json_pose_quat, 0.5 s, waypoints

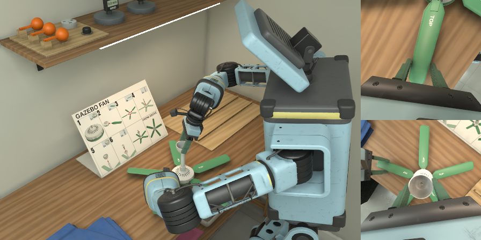R 419 -40 182, 29 13 -95, 43 -90 1, 56. L 439 156 27, 11 -33 -94, -99 9 -14, 48. Base. Camera 81 1058 1098, 25 -79 -57, -95 -31 0
{"right": {"position": [0.419, -0.040, 0.182], "rotation": [0.030, -0.962, -0.219, -0.159], "gripper": 0.056}, "left": {"position": [0.439, 0.156, 0.027], "rotation": [0.070, 0.657, -0.733, 0.159], "gripper": 0.048}, "base": [0.000, 0.000, 0.000]}

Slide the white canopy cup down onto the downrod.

{"right": {"gripper": 0.076}, "left": {"position": [0.440, 0.156, 0.027]}}
